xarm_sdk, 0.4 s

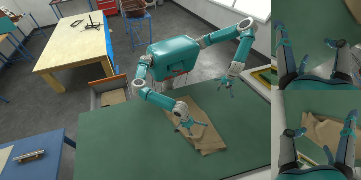R 633 -212 386, 29 32 -90, -89 43 -14, 66, tips 0 -40 123, 92 0 112, 0 40 123, -96 0 109. L 449 205 382, 0 0 -100, -8 -100 0, 60, tips 0 37 123, 92 0 112, 0 -37 123, -94 0 110. Base. Camera 854 -559 1190, -64 12 -76, 33 94 -12
right.set_servo_cartesian([633.0, -211.7, 386.3, -171.2, 24.2, -111.8])
right.set_gripper_position(447)
right.move_thumb(0.0, -40.0, 123.0)
right.move_index(92.1, 0.0, 112.1)
right.move_middle(0.0, 39.8, 122.6)
right.move_ring(-95.9, 0.0, 108.8)
left.set_servo_cartesian([449.5, 204.6, 381.9, 180.0, 0.0, -4.4])
left.set_gripper_position(406)
left.move_thumb(0.0, 37.0, 123.1)
left.move_index(92.0, 0.0, 112.2)
left.move_middle(0.0, -36.6, 123.2)
left.move_ring(-94.1, 0.0, 110.4)
base.move(0.0, 0.0, 0.0)

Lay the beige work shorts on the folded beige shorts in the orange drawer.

right.set_servo_cartesian([592.2, -223.8, 385.4, -175.1, 11.2, -104.1])
right.move_thumb(0.0, -40.6, 122.5)
right.move_index(96.0, 0.0, 108.2)
right.move_middle(0.0, 39.7, 122.7)
right.move_ring(-96.2, 0.0, 108.5)
left.set_servo_cartesian([449.7, 204.7, 381.8, 179.9, 0.0, -4.4])
left.move_thumb(0.0, 36.8, 123.1)
left.move_index(95.9, 0.0, 108.3)
left.move_middle(0.0, -36.5, 123.1)
left.move_ring(-97.0, 0.0, 107.6)
